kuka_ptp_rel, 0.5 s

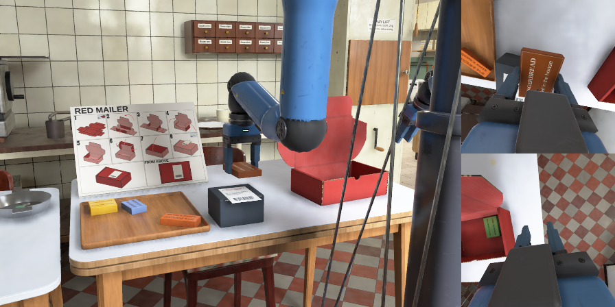R joints 25 -6 117 17 -83 -32, 476 -324 921, 52 8 -85, 16 -99 0, 36. L joints 6 -5 114 0 -109 3, 396 249 880, 0 1 -100, 16 -99 -1, 69. Torso joints 736. Base. Camera -668 563 1165, 94 -25 -22, -26 -97 0

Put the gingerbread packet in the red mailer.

L: PTP_REL {A1 -22.77, A2 5.01, A3 -5.61, A4 -0.09, A5 0.76, A6 23.00}
L: GRIP(61.2)
